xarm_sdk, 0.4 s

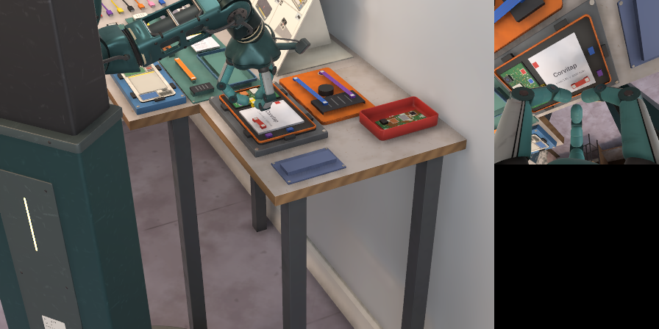R 311 -140 62, 1 0 -100, -99 11 -1, 18, tips 0 -17 137, 15 8 136, -15 9 137. Base. Camera -898 -745 836, 74 38 -56, 44 -90 -4
arm.set_servo_cartesian([311.2, -139.8, 62.4, -179.5, 0.1, -96.2])
arm.set_gripper_position(104)
arm.move_thumb(0.0, -17.4, 136.8)
arm.move_index(14.7, 8.5, 136.5)
arm.move_middle(-15.3, 8.8, 136.9)
base.move(0.0, 0.0, 0.0)

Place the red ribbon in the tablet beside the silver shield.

arm.set_servo_cartesian([294.5, -148.7, 62.0, -180.0, 0.0, -95.2])
arm.set_gripper_position(105)
arm.move_thumb(0.0, -17.3, 136.7)
arm.move_index(15.0, 8.5, 136.6)
arm.move_middle(-15.2, 8.8, 136.9)
base.move(-0.1, 0.0, 0.0)
